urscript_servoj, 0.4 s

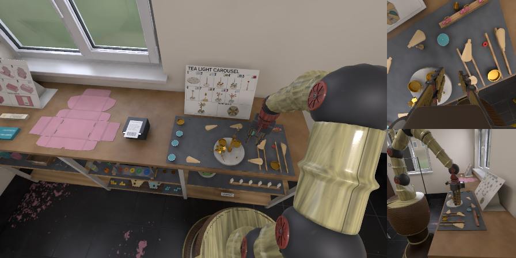R joints 13 7 35 100 1 37 16, 517 -112 95, 1 1 -100, -50 -86 -1, 38. Torso joints 185. Base. Camera 51 192 865, 57 1 -82, 2 -100 0
servoj([0.2332, 0.1162, 0.6165, 1.7507, 0.0171, 0.6458, 0.2801])
rq_move(181)
set_torso([0.185])
set_base([0.000, 0.000, 0.0000])

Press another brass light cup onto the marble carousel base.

servoj([0.4590, 0.0543, 0.6576, 1.8463, 0.0065, 0.5792, 0.6319])
rq_move(149)
